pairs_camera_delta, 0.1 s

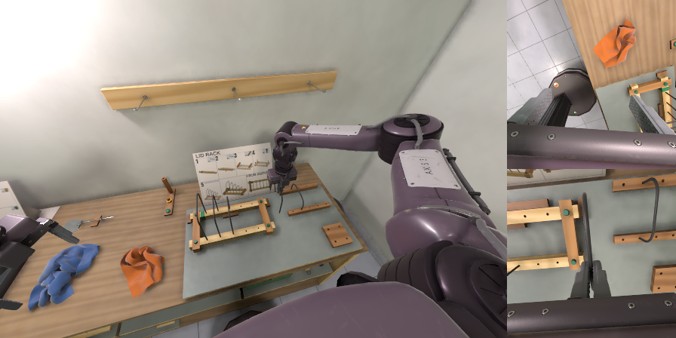R 114 91 745, 0 71 71, 97 -17 16, 5. L -435 206 351, 0 71 70, 17 -69 70, 110. Base. Camera 824, 0 -71 -70

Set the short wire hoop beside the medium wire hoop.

R: position x=-54 y=+23 z=-6 rotation rx=+0.0 ry=-0.2 rz=+0.1 grip=-5 | L: position x=+0 y=+0 z=+0 rotation rx=+0.0 ry=+0.1 rz=-0.1 | base forward=+0 left=+0 turn_left=+0.0
